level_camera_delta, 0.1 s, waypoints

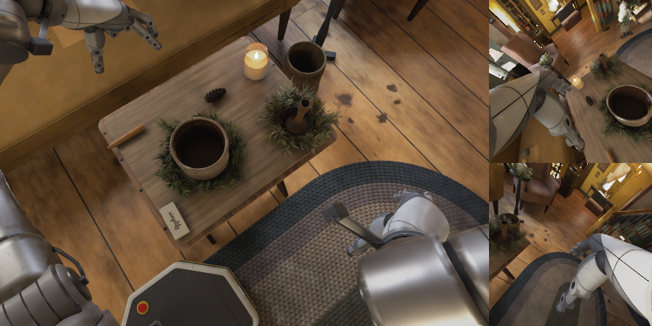R 226 462 46, 0 100 0, 81 0 59, 104, tips 9 -10 133, 26 112 135, 7 113 135, -11 44 73. L -227 474 379, 0 100 0, -81 0 -59, 104, tips 9 10 133, 26 -112 135, 7 -113 135, -11 -44 72. Camera 1498, 2 95 31, 100 -2 0

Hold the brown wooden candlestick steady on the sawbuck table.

R500502502500500500496t501506501i500496501m500496500r500500500 L496502500500500500496t501494501i500504501m500504500r500500500
